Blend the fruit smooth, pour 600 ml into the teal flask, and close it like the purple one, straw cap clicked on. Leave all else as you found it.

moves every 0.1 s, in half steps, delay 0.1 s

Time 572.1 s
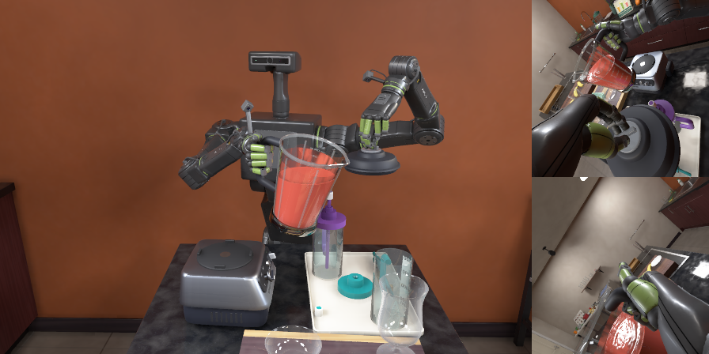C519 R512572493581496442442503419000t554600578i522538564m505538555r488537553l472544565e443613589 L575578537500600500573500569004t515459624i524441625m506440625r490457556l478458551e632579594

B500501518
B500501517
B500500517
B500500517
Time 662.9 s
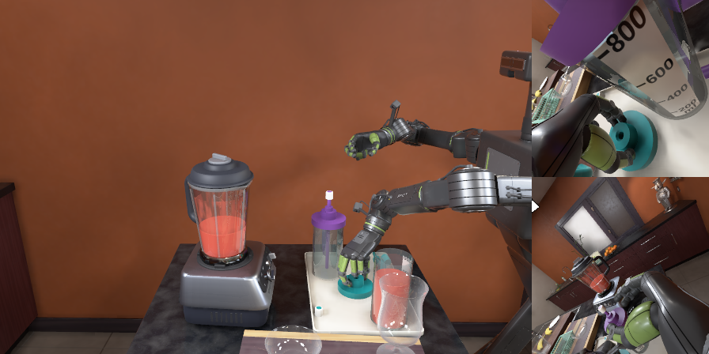C519 R575593570473526407404500528035t515522624i523572626m506572625r490540566l479539560e648602670 L562667510507599488588500547040t515481624i524426626m506426625r490460566l478461560e611586464

Lt500499500i500501500
L501494497t500493499i500503499m500503499r500500499l501500499
L503482496t501487497i499505498m500506498r500500497l501500497
L503470498t501485497i499507498m500507498
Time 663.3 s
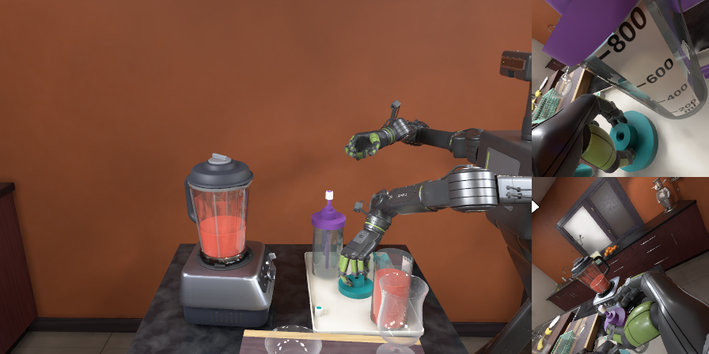C519 R575593570473526407404500528035t515522624i523572626m506572625r490540566l479539560e648602670 L562666510507599488588500547038t515481625i524428626m506428625r490460566l479461560e611585464

L503464498r500500497l501500497
L502466499t501486497i499508499m499508498r500500497l501500497
L502478499t501488498i499507499m499507498r500500497
Lt501490498i499506499m500505498r500500497l500500498
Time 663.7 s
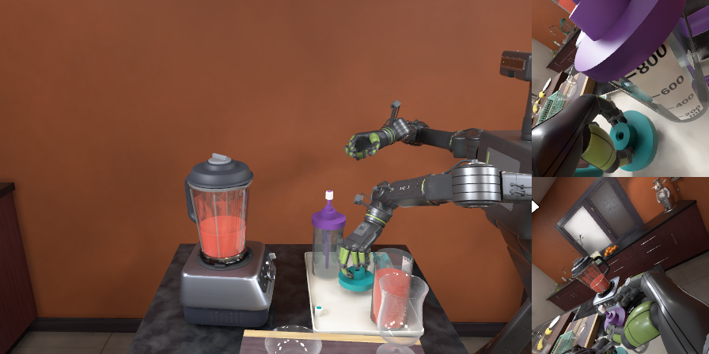C519 R575593570473526407404500528035t515522624i523572626m506572625r490540566l479539560e648602670 L562660510507599488588500547036t515480624i524429625m506428625r490460562l480461556e613582463

Lm500505499r500500497l500500498
Ll500499498
Li500505499r499499498
hold
